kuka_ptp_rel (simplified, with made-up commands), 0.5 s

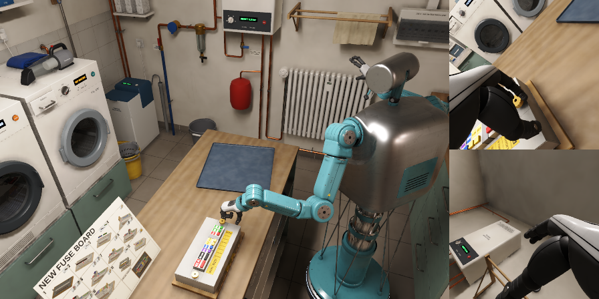R joints 38 61 -35 135 -29 -50 63, 530 -258 1294, 97 -11 -22, 25 32 91, 96, tips 15 -12 123, 21 106 124, 4 106 125. L joints -19 22 80 101 43 -80 -21, 125 686 937, 0 0 -100, -72 -69 0, 24, tips 15 -20 124, 16 -78 126, 5 -40 64. Torso joints 387. Base. Camera -770 1081 2014, 75 -32 -58, -41 -91 -3

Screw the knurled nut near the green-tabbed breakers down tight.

R: PTP_REL {A1 0.36, A2 -0.45, A3 -0.29, A4 -0.46, A5 0.10, A6 0.16, A7 -0.31}
L: PTP_REL {A1 -0.75, A2 2.51, A3 1.45, A4 -4.83, A5 1.56, A6 0.99, A7 -2.48}
L: GRIP(21.6)
SET_base({forward -0.1, left -0.3, turn_left 0.06})
